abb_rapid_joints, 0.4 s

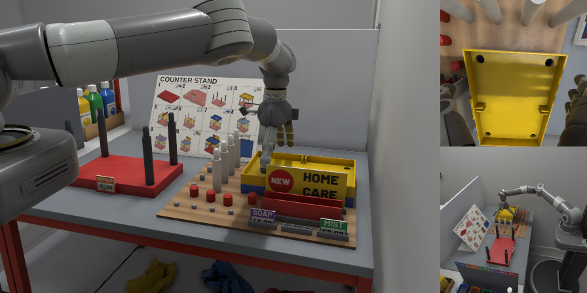R joints 57 80 66 62 -96 89 -25, 680 -337 86, -1 0 -100, 100 -1 -1, 152, tips 0 -120 156, 30 118 160, 0 117 161, -30 119 160. Torso joints 822. Base. Camera -369 -525 491, 90 30 -33, 31 -95 -1
MoveAbsJ [57.1,80.4,66.5,62.4,-95.9,88.8,-25.3], vmax, fine, tool0;
g_MoveTo 152.3;
Set_thumb [0.0,-119.6,155.9];
Set_index [30.3,118.3,160.3];
Set_middle [0.0,117.1,160.8];
Set_ring [-30.3,118.8,160.0];
Set_torso [822.1];
Set_base [0.0,0.0,0.0];

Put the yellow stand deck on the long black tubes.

MoveAbsJ [56.7,80.1,66.1,59.6,-95.0,89.5,-27.9], vmax, fine, tool0;
Set_thumb [0.0,-120.0,155.5];
Set_index [30.3,118.4,160.2];
Set_middle [0.0,118.5,159.6];
Set_ring [-30.3,119.7,159.5];
Set_base [0.2,0.0,0.0];
